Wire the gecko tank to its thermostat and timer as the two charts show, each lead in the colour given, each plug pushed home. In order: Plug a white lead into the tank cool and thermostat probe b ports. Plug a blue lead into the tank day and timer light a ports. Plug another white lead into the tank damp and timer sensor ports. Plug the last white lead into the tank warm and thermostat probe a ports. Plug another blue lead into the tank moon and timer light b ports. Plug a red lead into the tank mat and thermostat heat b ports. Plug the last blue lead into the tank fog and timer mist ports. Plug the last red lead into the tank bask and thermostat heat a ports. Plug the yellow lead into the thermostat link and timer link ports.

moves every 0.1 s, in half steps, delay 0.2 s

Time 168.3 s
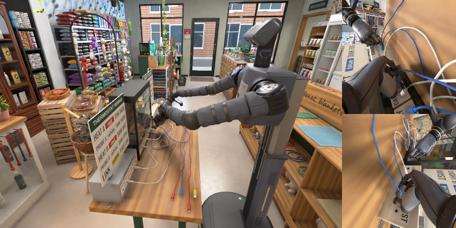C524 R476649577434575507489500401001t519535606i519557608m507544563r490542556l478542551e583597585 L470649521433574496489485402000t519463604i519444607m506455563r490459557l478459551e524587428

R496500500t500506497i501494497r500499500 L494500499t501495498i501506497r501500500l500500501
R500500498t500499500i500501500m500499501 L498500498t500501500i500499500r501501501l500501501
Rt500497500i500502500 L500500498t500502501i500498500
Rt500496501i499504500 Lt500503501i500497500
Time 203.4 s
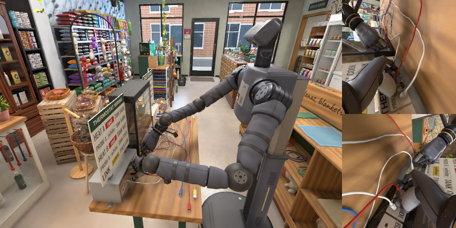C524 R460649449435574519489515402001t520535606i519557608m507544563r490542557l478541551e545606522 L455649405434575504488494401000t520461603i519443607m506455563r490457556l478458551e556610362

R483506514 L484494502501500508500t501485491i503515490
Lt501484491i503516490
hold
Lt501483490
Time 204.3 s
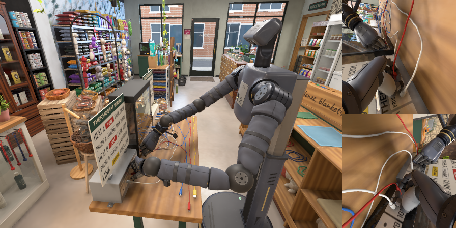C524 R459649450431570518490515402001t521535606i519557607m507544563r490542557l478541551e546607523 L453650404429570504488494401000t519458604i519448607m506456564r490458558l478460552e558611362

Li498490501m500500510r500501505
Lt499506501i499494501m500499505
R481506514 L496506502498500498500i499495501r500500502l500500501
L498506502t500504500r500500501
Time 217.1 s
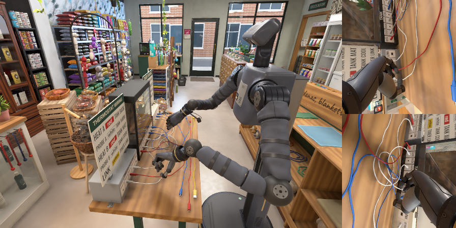C524 R500641508459578547431507428007t518531606i518563608m507543574r490541566l479539560e582618565 L486641398449578464555497417007t518469606i518437608m507456574r490460566l479461559e588617354

R541506594500530502500 L532506494500468502500
R541506592498530502500 L529506493500468500500
R541506592500530502500 L529506493500468500500
R541508592500532502500e555460542 L529508493500468500500
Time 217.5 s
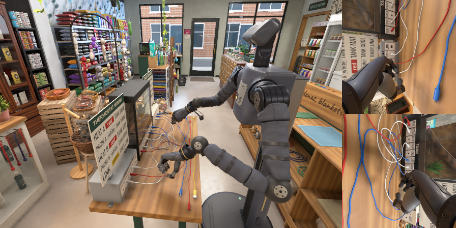C524 R510642530469578554416505445007t518531606i518563608m507543574r490541566l479539560e597615576 L493642396459578453574499433007t518469606i518437608m507456574r490460566l478461559e595624363

R541510592500530502500 L529510493500466500500
R541512592500530502500 L529512493500466500500
R541516592500530502500 L529514493500468502500
R539518592500528502500 L529516493498468502500
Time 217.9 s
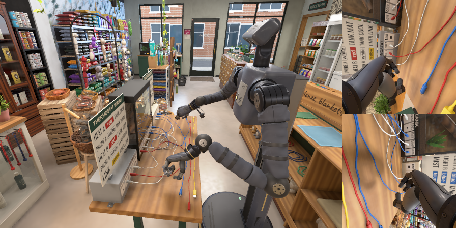C524 R519644550481578559406503466007t518531606i518563608m507543574r490541566l479539560e610606585 L500644394472578444589499454007t518469606i518437608m507456574r490460566l478461559e600629373

R538522588500528504500 L527522491498470500500
R533526575500524502500 L523528489500474500500
R523528560500518502500 L519530490500478500500
R514524537 L511526493500486500500
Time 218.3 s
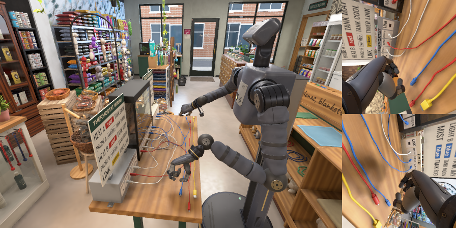C524 R530649573494578562401500490007t518531606i518563608m507543574r490541566l479539560e622593592 L507649392487578439598500479007t518469606i518437608m507456574r490460566l478461559e607633384

R506520517502504500500 L506520495500494500500
R503512506 L502512496
R500504500 L500506498
hold
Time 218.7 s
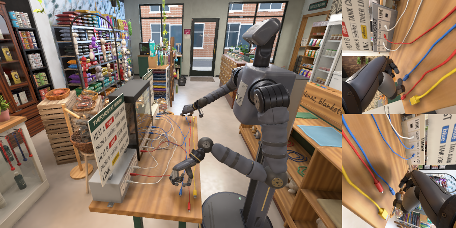C524 R532653580497578562400500496007t518531606i518563608m507543574r490541566l479539560e623592593 L510653390492578438599500488007t518469606i518437608m507456574r490460566l478461559e609634387

hold
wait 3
L502498498
L504496498
hold
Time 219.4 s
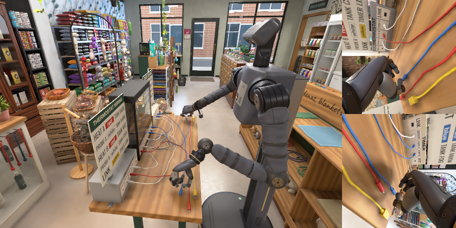C524 R532654580498578562400500496007t518531606i518563608m507543574r490541566l479539560e623592592 L510654390492578438599500488007t518469606i518437608m507456574r490460566l478461559e609634387

L502500500
hold
hold
R500508502 L500506500500502500500
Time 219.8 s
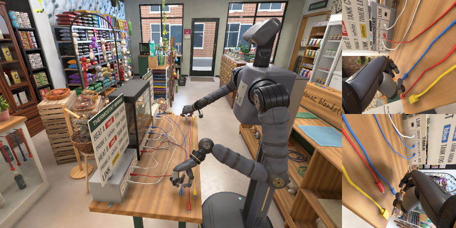C524 R532654580498578562400500496007t518531606i518563608m507543574r490541566l479539560e623592592 L510654390492578438599500488007t518469606i518437608m507456574r490460566l478461559e610634386

R502514504 L502512498500506500500
R502518504 L502518498500508500500
R500520502 L500518498500508500500
R500518500 L500520500500506500500
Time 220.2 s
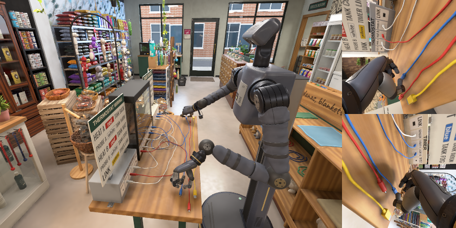C524 R533656581498578562400500496007t518531606i518563608m507543574r490541566l479539560e624593592 L511655389490578438599500485007t518469606i518437608m507456574r490460566l478461559e611633385

R500516500498500500500 L502520500500504500500
R500512502 L500514500500504500500
R500508502 L500508500
Lt500501500
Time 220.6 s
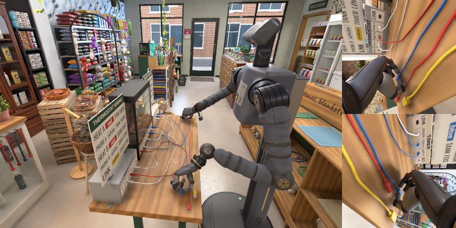C524 R532660581497579562400500496007t517531606i518563607m507543574r490541566l479539560e624595591 L510660389488578439598500481007t518469606i518437608m507456574r490460566l478461559e613632383

hold
Lt500501501
Ri499500501 L500506500
Rt501504501i500497501 Lt500497501i500503501
Ri500496501 Lt500496501i500504501
Rt501504500i501495500 L498506500
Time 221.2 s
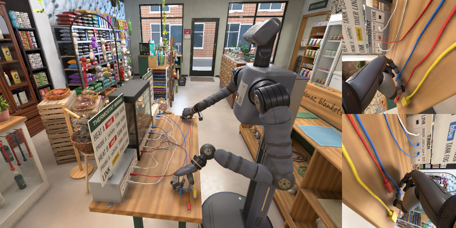C524 R532660581497579562400499496007t517531606i518563607m507543574r490541566l479539560e624596590 L510660389487578439598501480007t517469606i518437607m507456574r490460566l478461559e613632383

Ri500495500 Lt501497500i501505500
R502504500t500502500i500495500 Li501505500
R502498498t500497500i500499500e494494505 L502498502i501505500
R500488496t501505496i501494496m500500499r500500499l500500499 L500488504t501499498i501503498r500500499
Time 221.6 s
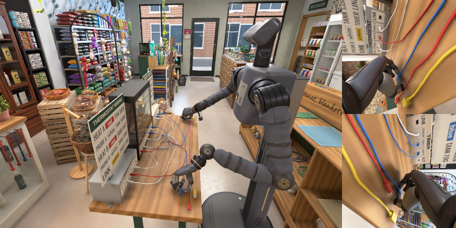C524 R532660581497579562400499496002t517535606i518559608m507543574r490541566l479539560e624596590 L510660389487578439598501480002t517465607i518440608m507456574r490460566l478461559e613632383

R493470491t502513491i503487491m500500497r500500497l500500497 L493472511t501491494i502509494m500500498r500500497l501499498
R484458484t502515492 L487458524t501487491i502512491m500500497
R472456481500492500500t501510495i502490495m500500497r500500497l501500497 L477456543500508500500t501491495i501508495r500500497l501499497
R460458482502482500500t501509496i502492496m500500497r500500497l501501498 L469460562500516500500t501491496i500509496m500500497r500500497
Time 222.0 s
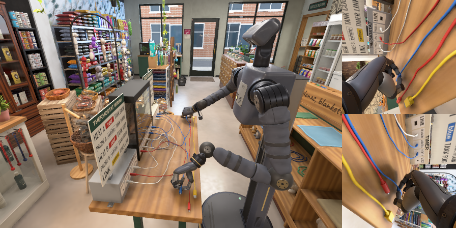C524 R532657580497579562400500496001t518534605i518558607m507543573r490541565l479539559e623594592 L510657391487578439598500480001t518465606i519442607m507456573r490460565l479461559e611633384

R457466493502474500500m500500497l501501498 L466468576498526500500m500500497r500500497l500500498
R460476502500468500500i501492496m500500497r500500497l500500498 L469476584500534500500m500500497r500500497l500500498
R465482508500466500500t501510495i501491495m500500497l500500498 L473482584500536500500
R467486510500464500500t501512494i501489494m500500497r500501497l500500498 L475486581500536500500t502489494i501511493m500500497r500499497l500499498
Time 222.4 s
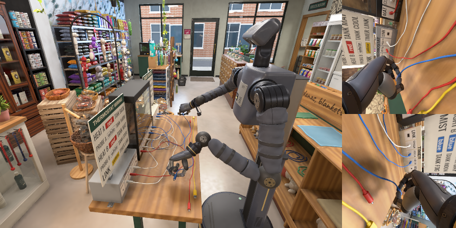C524 R524648577490578562401500484001t518535606i519557607m507543569r490541561l479540555e619592593 L503648403480578440595500469000t517465606i520442608m507456569r490460562l479460556e601635388

R467488510500464500500t501514492i502487492m500500497l500501498 L477488579500538500500t502490495i500510494m500500497l500499498
R469488512500464502500t501516491i503485491r500501498l500501498 L476488577500538500500m500500497r500499497l500499498
R469488514500464502500t502517489i503484489m500501498r500501498 L476490577500538500500t502488494i501512493m500500497l500499498
R469490514500464500500t503519488i501482487l500501499 L476490577500538502500t503485492i503513492m500499498r500499498
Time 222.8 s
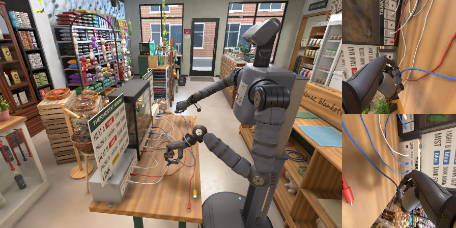C524 R515645579475578558409501459000t518535606i519558608m507543565r490541558l479540553e616582598 L497644422464577447583500444000t517465606i520443608m507456566r490459559l478459553e592635390

R469492514498466500500r499501499l500501499 L476490575502536502500t503483490i504515490
R471492513498466500500t503519488m500501499r499501499 L476492573502536500500t503482489i504516489r499499499l500500499
R473492511500468500500 L479492567500532500500t503480487i504518487r499499499
R475494509500474502500 L482494558500528500500
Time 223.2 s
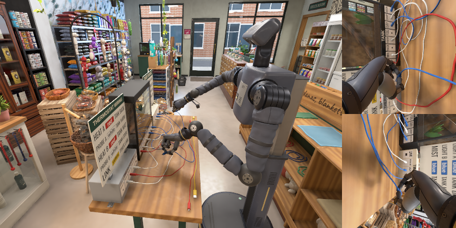C524 R508642581460578548423500436001t517535606i519558608m507544563r490542557l478542551e614574600 L491642440451577459563500423001t518465606i518443608m507455563r490458556l478458551e582634391

R479494510500476502500 L484496552502526500500t503479487i505519487r500499500
R481494510500478500500t502517489i503484489 L483496548502524500500t502481488i503518488
R479494510500478500500t502513492i503488492m500500499r500501499l500500499 L483496546500524500500t502479487i504519487
R479498506500478500500t501508495i502492495 L483496548500524500500t502481488i504517488m500500499
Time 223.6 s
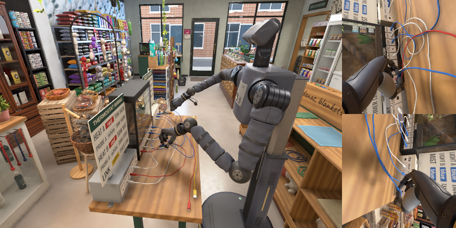C524 R501641584449577538440500420001t518535607i518557608m507545562r490543556l478542551e609569601 L486641455442577472543499410001t518465607i518443608m507455563r490457556l478458551e571632393

R473498509500474500500 L480496557502528500500t502482490i503516490
R467498510500466500500i502492495 L474496569502534500500t502485492i503513492r500499499
R461496512500464502500t501510494i501490494m500500501l501500501 L470498576500536500500t502486493i503512493
R459496513500464502500t501512493i501488493 L468498576502536502500t502484491i503514491e436466519
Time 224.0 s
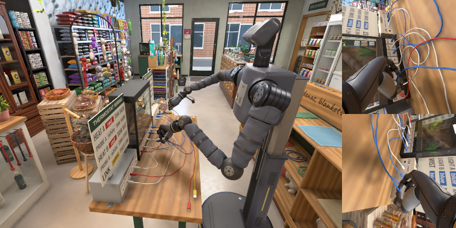C524 R497640585444577530453500412001t518535606i520557608m507545562r490543555l478542550e606573600 L482640466438577483526499404001t518465607i518443608m507455562r490457556l478458551e564630395

R465498512500468500500t501513493 L472498570502534500500t502482489i504516489e432460508
R471500509500474500500t501510495i502491495 L474500555502528500500t502480487i504518488e443462510
R479500506500482500500t501509495i502492495 L482500536502520500500t502479485i504519486
R488500503500490500500i501492495 L491500523500512500500t502479486
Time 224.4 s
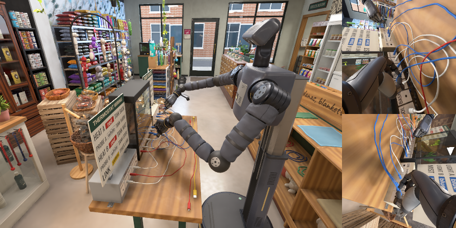C524 R488640588438577514478499402001t518535606i519557608m507545562r490543555l478542551e596583596 L476640483436577500500499400001t518465607i519443608m507455562r490456555l478458551e550622399

R496500500502496500500 L495500511500506500500i504518487
R498500500502498500500 L498498504t501484490i503515490
Lt501488493i502511493m500499499l500499499
Lt501490494i502510494m500499500
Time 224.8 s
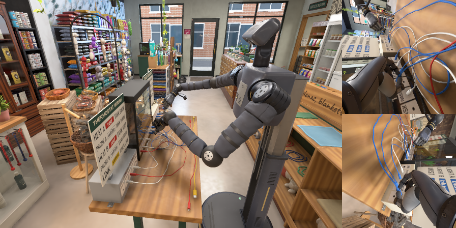C524 R485640588436577507488500401001t518535606i519557608m507545562r490543555l478542551e590586594 L472640490436577506489499401001t518465607i519443608m507455562r490456555l478458551e545618401

hold
L502500500m500500501l501501501
hold
hold
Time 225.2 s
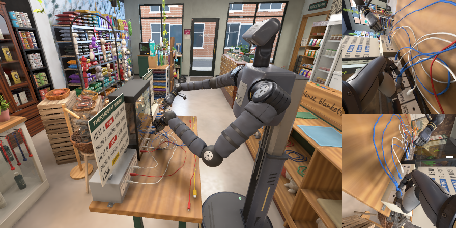C524 R484640588436577508488500401001t518535606i518557608m507545562r490543555l478542551e590586594 L472640490436577507489500401001t518465607i519443608m507454562r490456555l478457550e545618402

R498506500500498498500 L498508500498502498500
R494514501500494496500 L496516500494502497500
R490522499499492494500 L492520503492502497500
R488526499499492494500 L488524503491502495500
